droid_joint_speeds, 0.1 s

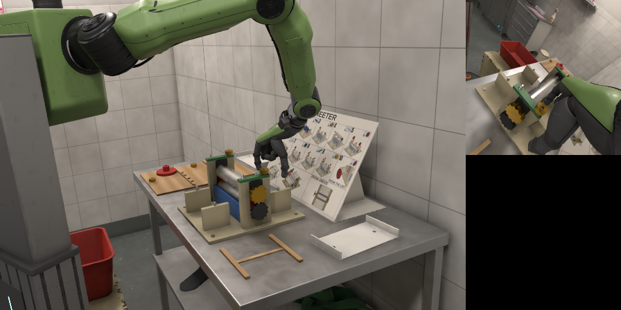R joints -54 120 98 37 51, 401 -348 170, 4 2 -100, 17 98 3, 48, tips 15 4 124, 15 91 125, 7 44 74, -10 40 66. Torso joints 838. Base. Camera -515 -911 533, 77 58 -28, 58 -81 -6

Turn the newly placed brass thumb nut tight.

[-0.04, -0.12, -0.14, 0.28, -0.02, 0.50, 0.000, 0.000, 0.000, 0.000, 0.000, 0.000, 0.000, 0.000, 0.000, 0.000, 0.000, 0.000, -0.001, 0.000, 0.000, 0.00]
